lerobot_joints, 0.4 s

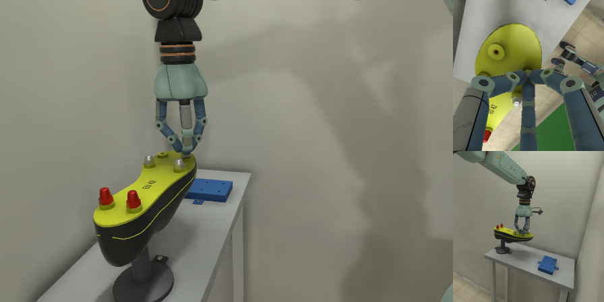R joints 23 16 82 5 71 166, 469 -190 187, 0 0 -100, -99 17 0, 6, tips 0 -11 146, 9 5 146, -10 6 146. Torso joints 152. Base. Camera 349 329 368, 8 -94 -34, -100 -7 -3
{"j1.pos": 22.9, "j2.pos": 16.1, "j3.pos": 82.3, "j4.pos": 4.6, "j5.pos": 71.1, "j6.pos": 165.9, "grip.pos": 4, "thumb_x.pos": 0.0, "thumb_y.pos": -11.2, "thumb_z.pos": 145.7, "index_x.pos": 9.5, "index_y.pos": 5.0, "index_z.pos": 145.7, "middle_x.pos": -9.9, "middle_y.pos": 5.7, "middle_z.pos": 145.9, "t1.pos": 151.6, "forward.pos": 0.0, "left.pos": 0.0, "turn_left.pos": 0.0}

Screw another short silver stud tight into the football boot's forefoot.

{"j1.pos": 22.9, "j2.pos": 16.1, "j3.pos": 82.5, "j4.pos": 4.6, "j5.pos": 71.0, "j6.pos": 128.8, "grip.pos": 9, "thumb_x.pos": 0.0, "thumb_y.pos": -14.2, "thumb_z.pos": 145.7, "index_x.pos": 12.5, "index_y.pos": 7.0, "index_z.pos": 145.7, "middle_x.pos": -12.8, "middle_y.pos": 7.7, "middle_z.pos": 145.9, "t1.pos": 151.6, "forward.pos": 0.0, "left.pos": 0.0, "turn_left.pos": 0.0}
